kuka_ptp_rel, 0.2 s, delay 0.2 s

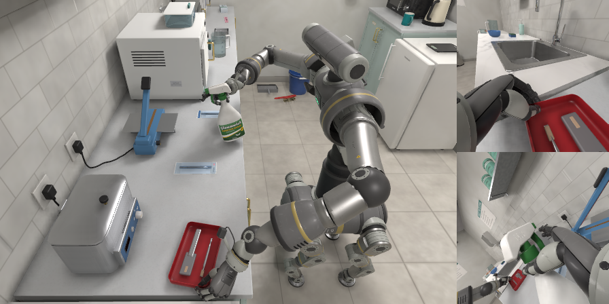R joints 99 59 -88 120 -104 -6 -90, 579 -22 232, -15 99 -3, 98 15 12, 81, tips 8 17 107, 21 113 89, 3 115 97, -9 46 97, -20 42 87. L joints -32 104 16 85 -152 29 -26, 634 621 18, 68 -13 -72, -19 -98 0, 0, tips 12 -33 104, 20 -45 104, 5 -44 105, -8 -35 47, -18 -35 43. Torso joints 202. Camera 555 977 803, 0 -76 -65, -100 0 0

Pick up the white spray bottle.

R: PTP_REL {A1 9.00, A2 -7.79, A3 -10.15, A4 -2.51, A5 -3.79, A6 -4.46, A7 11.22}
R: GRIP(69.5)
L: PTP_REL {A1 0.06, A2 -0.02, A3 -0.02, A4 0.05, A5 0.00, A6 0.04, A7 -0.03}
